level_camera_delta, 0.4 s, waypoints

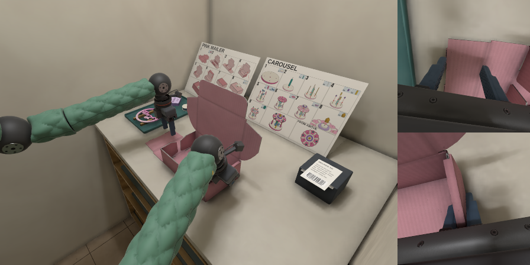R 86 569 509, 35 89 29, 64 0 -77, 9. L -145 549 791, 7 100 -2, 58 -6 -81, 60. Base. Camera 589, -2 58 81, 100 3 0

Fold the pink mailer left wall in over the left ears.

R501510501502500498499 L498518511498503503500 B500500500
